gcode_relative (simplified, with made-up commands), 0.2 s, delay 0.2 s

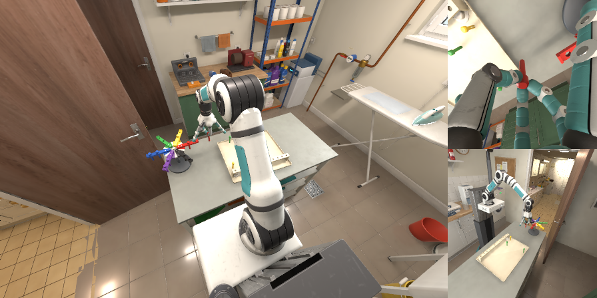R 652 -11 280, -1 0 -100, 100 -2 -1, 11, tips 0 -13 144, 100 -33 140, 8 11 145, -8 11 145, -95 -31 143. Base. Camera 13 157 933, 58 -25 -78, -39 -92 0

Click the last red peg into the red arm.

G91 G1 X17.3 Y29.2 Z-1.0 A-0.1 B-0.3 C6.9 S12.5
